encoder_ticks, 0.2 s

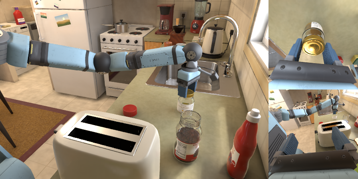R joints 42 36 -22 129 -73 56 -19, 432 -114 370, 0 100 -7, 100 0 -3, 94. L joints 61 43 -37 57 -126 104 153, 723 583 104, 0 0 -100, -45 -89 0, 58. Torso joints 327. Camera 759 -168 508, -31 82 -48, 94 34 -2
2531,2456,1795,3521,1220,2688,1828,94,2743,2542,1628,2700,618,3226,3788,58,327

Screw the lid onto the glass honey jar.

2533,2454,1793,3519,1219,2688,1828,94,2742,2542,1617,2694,624,3214,3722,48,327
